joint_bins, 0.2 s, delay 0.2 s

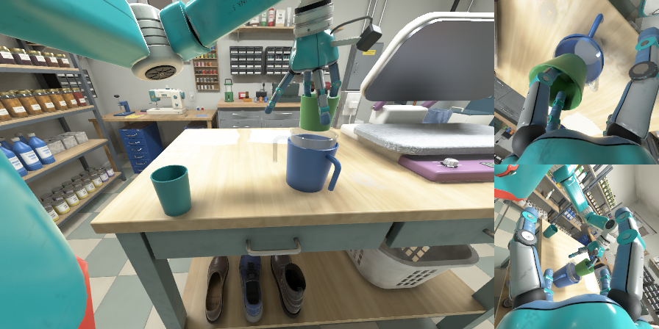R joints 46 30 -17 99 125 -76 35, 395 -53 1239, -35 93 -7, 93 36 10, 126, tips 0 -73 123, 72 0 123, 0 72 123, -72 0 123. L joints 65 48 -42 105 -113 100 -83, 514 208 1108, 31 -4 -95, -76 -61 -22, 115, tips 0 93 111, 34 0 130, 0 -36 130, -93 0 112. Torso joints 536. Camera 144 61 1159, 66 59 -46, 67 -74 0

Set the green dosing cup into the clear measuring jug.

128 128 128 128 128 128 128 255 128 128 128 128 128 128 128 128 128 128 128 128 119 125 118 127 116 118 128 255 128 128 128 128 128 128 128 128 128 128 128 128 128
